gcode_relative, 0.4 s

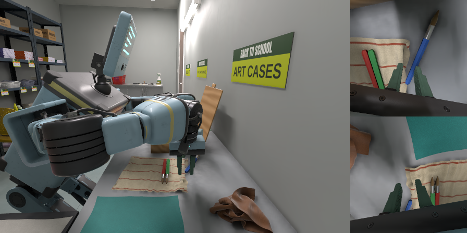R 518 -234 77, 1 11 -99, -99 -10 -2, 29. L 532 -62 50, -1 -3 -100, 96 -29 0, 24. Base. Camera 495 -791 398, -3 97 -23, 100 3 2

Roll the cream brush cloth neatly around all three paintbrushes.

T2 G91 G1 X18.1 Y6.9 Z-13.9 A0.1 B0.2 C-3.7 S24.4
